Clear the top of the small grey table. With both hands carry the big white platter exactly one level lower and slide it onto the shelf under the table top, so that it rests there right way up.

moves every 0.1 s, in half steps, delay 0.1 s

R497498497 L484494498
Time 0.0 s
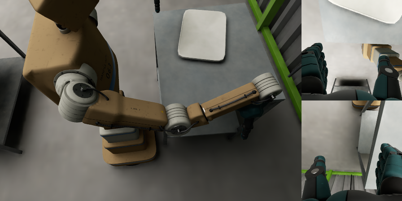C564 R588712328499600500489500599156t500404681i543593684m514593684r486593684l457593684e511671309 L497685507501600500511500401156t500597680i543407683m514407683r486407683l457407683e415599514

R493500498503502501500t500506500i500494500m500494500r500494500l500494500 L488494498497502497500
R489504500506508500500t500511500i500489500m500489500r500489500l500489500 L496498500493506494500
R483514500512518502500t500511500i500489500m500489500r500489500l500489500 L509504501487512488500e493546516
R474524504517528506500t500510499i500489500m500489500r500489500l500489500 L523510499480518482500e490594528
R462534507523536510500t500509499i500489500m500489500r500489500l500489500 L540520497475526475500
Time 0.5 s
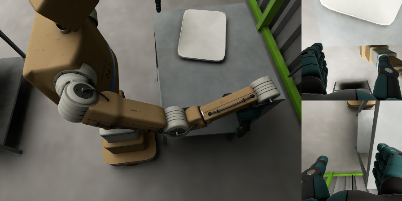C564 R585715329498600508501492600139t500415681i543580684m514580684r486580684l457580684e509675306 L502686507508599490502490401156t500597680i543407683m514407683r486407683l457407683e413608517

R452538508529542514500t500510499i500489499m500489499r500489499l500489499 L556532491472532468500
R445540507530546521500t500510499i500490499m500490499r500490499l500490499 L571540483472534466500
R438540505529546523500t500510500i500489500m500489500r500489500l500489500 L584544478475536465500
R432540503528546528500t500511500i500488500m500488500r500488500l500488500 L590546473482534464500
R428540503527544530500t500511500i500488500m500488500r500488500l500488500 L594546471489530466500
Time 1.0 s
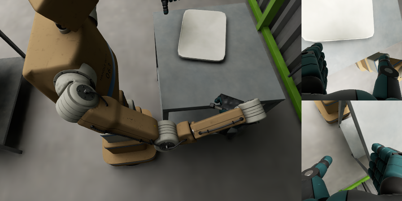C564 R572725333490594532540474588112t500428681i543565684m514565684r486565684l457565684e501684297 L520696505527589463469472409156t500597680i543407683m514407683r486407683l457407683e418641519

R423538502524542534500t500511500i500488500m500488500r500488500l500488500 L595544473496526467500
R418540500522542539500t500511500i500488500m500488500r500488500l500488500 L594544476501524470500
R414540500521542541500t500511500i500488500m500488500r500488500l500488500 L594544478506522472500
R414538500519538542500t500511500i500488500m500488500r500488500l500488500 L597544479512522476500
R412538500517536543500t500511500i500489500m500489500r500489500l500489500 L597544479517522478500
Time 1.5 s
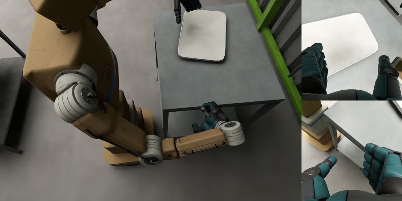C564 R549737334478579557581482556076t500443681i543545684m514545684r486545684l457545684e482698285 L549710498539579453439484423156t500597680i543407683m514407683r486407683l457407683e444672506

R411540499516536545500t500511500i500495500m500495500r500495500l500495500 L596544477520522479500
R411540499516536545500t500512500i500495500m500495500r500495500l500495500 L590546473523522482500
R412536500516536545500t500501500i500499500m500499500r500499500l500499500 L582548468527522487500
R419532502513532544500t500506498i500495499m500495499r500495499l500495499 L564548471524518490500
R432526503511526539500t500503500i500499500m500499500r500499500l500499500 L539542478519514494500
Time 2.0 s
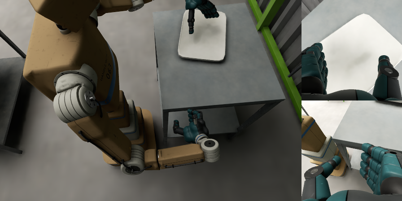C564 R528746335472562574595510528060t500453681i543539684m514539684r486539684l457539684e466706279 L571723492541581458423505436156t500597680i543407683m514407683r486407683l457407683e463676492

R448518504509520529500t500505500 L518532491512508497500
R465510503506514519500t500501500 L507518497
R481504501504506509500t500509498i500496499m500496499r500496499l500496499 L500508500
R491500499501502504500t500503500i500499500m500499500r500499500l500499500 L497500499502498499500
Rt500505500i500498500m500498500r500498500l500498500
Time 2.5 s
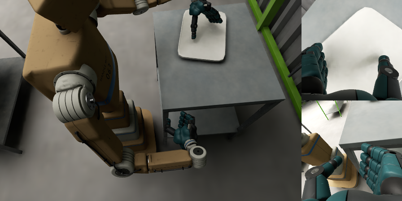C564 R518750336472552581595528516051t500459680i543536683m514536683r486536683l457536683e454709277 L575730490540583461420511441156t500597680i543407683m514407683r486407683l457407683e470677486

Rt500500501i500502500m500502500r500502500l500502500
hold
hold
hold
R497494497
hold
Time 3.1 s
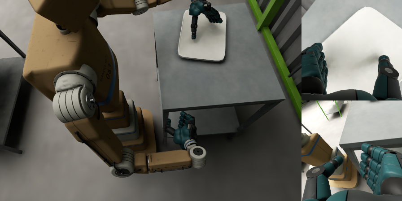C564 R518750336471552581595528515052t500460680i543537683m514537683r486537683l457537683e454709277 L575730490540583461420511441156t500597680i543407683m514407683r486407683l457407683e470678486

hold
hold
L497502497
L497514497
L497522497
L497520497
